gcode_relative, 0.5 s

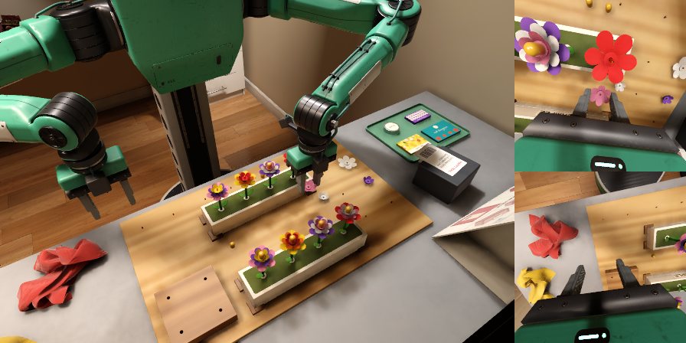R 477 -324 204, -1 0 -100, 0 100 0, 60. L 555 109 95, 0 0 -100, 1 100 0, 36. Base. Camera 1005 -261 709, -64 32 -70, 49 87 -5

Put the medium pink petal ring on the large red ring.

T1 G91 G1 X-0.2 Y-0.1 Z0.1 A0.0 B0.0 C0.0 S60.8
T2 G91 G1 X-52.3 Y0.9 Z78.2 A0.0 B-0.1 C0.4 S34.7
